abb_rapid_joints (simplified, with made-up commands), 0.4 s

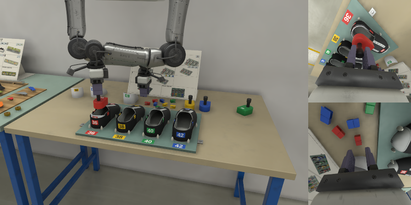R joints 13 2 -121 90 10 -81 29, -42 57 67, 0 1 -100, 100 1 0, 30. L joints 7 2 -60 99 7 -101 0, 265 -62 178, 0 0 -100, -87 -49 0, 20. Torso joints 611. Base. Camera 1135 397 538, -89 -22 -39, -24 97 2
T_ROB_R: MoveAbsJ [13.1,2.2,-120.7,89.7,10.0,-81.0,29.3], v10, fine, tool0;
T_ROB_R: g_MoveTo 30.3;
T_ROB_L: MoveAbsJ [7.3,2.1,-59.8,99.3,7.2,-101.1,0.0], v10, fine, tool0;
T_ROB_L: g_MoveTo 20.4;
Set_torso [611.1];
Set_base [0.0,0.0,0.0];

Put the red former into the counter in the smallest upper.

T_ROB_R: g_MoveTo 30.8;
T_ROB_L: MoveAbsJ [7.6,0.8,-59.8,94.7,6.8,-97.8,0.4], v60, fine, tool0;
T_ROB_L: g_MoveTo 0.0;
